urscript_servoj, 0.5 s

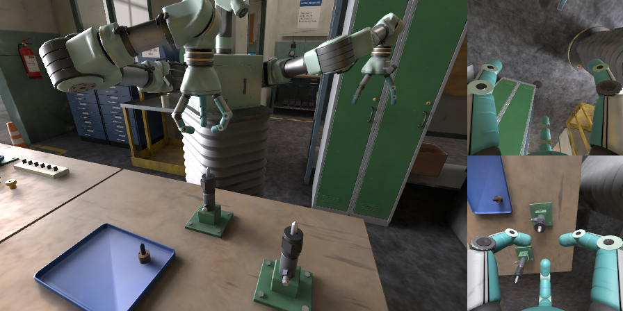R joints 102 51 -75 120 -122 136 104, 396 -241 270, 0 0 -100, -13 99 0, 48, tips 0 -32 132, 28 16 132, -27 16 132. L joints 103 -9 72 107 23 133 120, 374 452 289, 0 0 -100, 0 -100 0, 142, tips 0 82 147, 71 -41 147, -71 -41 147. Torso joints 375. Base. Camera 893 -427 450, -79 44 -43, 48 88 1
servoj([1.7781, 0.8920, -1.3068, 2.0913, -2.1327, 2.3781, 1.8163]) # right
rq_move(169) # right
set_thumb([0.000, -0.032, 0.132]) # right
set_index([0.028, 0.016, 0.132]) # right
set_middle([-0.027, 0.016, 0.132]) # right
servoj([1.7892, -0.1626, 1.2586, 1.8623, 0.4072, 2.3147, 2.0868]) # left
rq_move(0) # left
set_thumb([0.000, 0.082, 0.147]) # left
set_index([0.071, -0.041, 0.147]) # left
set_middle([-0.071, -0.041, 0.147]) # left
set_torso([0.375])
set_base([0.000, 0.000, 0.0000])

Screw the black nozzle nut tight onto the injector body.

halt
